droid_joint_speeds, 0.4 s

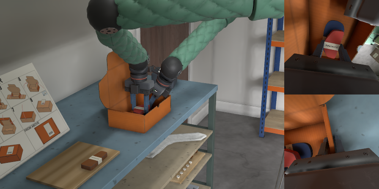R joints 79 16 -116 94 41 -61 86, 777 91 23, 49 6 -87, 24 -97 7, 23. L joints 86 43 -119 102 79 -60 -12, 725 222 56, -1 0 -100, -97 -25 1, 45. Torso joints 859. Base. Camera -384 1430 724, 63 -69 -35, -75 -67 -2

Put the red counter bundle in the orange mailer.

[0.00, 0.00, 0.00, 0.00, 0.00, 0.00, 0.00, 0.80, -0.06, -0.03, -0.01, -0.05, -0.04, 0.05, -0.01, 0.45, 0.000, 0.000, 0.000, -0.003]
